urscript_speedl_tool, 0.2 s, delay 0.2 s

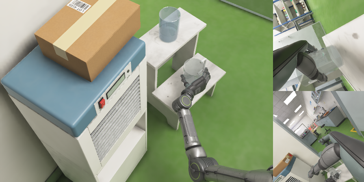R 655 723 970, -93 19 -30, -31 -2 95, 114, tips 18 -13 147, 25 124 148, 5 125 149, -15 125 145, -33 123 122. L 262 1397 989, -14 26 96, -99 0 -14, 99, tips 18 0 149, 25 -118 150, 5 -116 150, -15 -117 144, -33 -119 124. Camera 1447, -3 84 54, 100 3 0

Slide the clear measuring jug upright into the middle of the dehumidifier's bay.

speedl(in_tool([0.000, 0.000, 0.000, 0.00, 0.00, 0.00]), a=5) # right
rq_move(0) # right
set_thumb([0.000, 0.000, 0.000]) # right
set_index([0.000, 0.000, 0.000]) # right
set_middle([0.000, 0.000, 0.000]) # right
set_ring([0.000, 0.000, 0.000]) # right
set_little([0.000, 0.000, 0.000]) # right
speedl(in_tool([-0.059, 0.004, -0.064, 0.00, 0.00, 0.00]), a=5) # left
rq_move(71) # left
set_thumb([-0.005, -0.004, -0.003]) # left
set_index([0.000, 0.000, 0.000]) # left
set_middle([0.000, 0.000, 0.000]) # left
set_ring([0.000, 0.000, 0.000]) # left
set_little([0.000, 0.000, 0.000]) # left
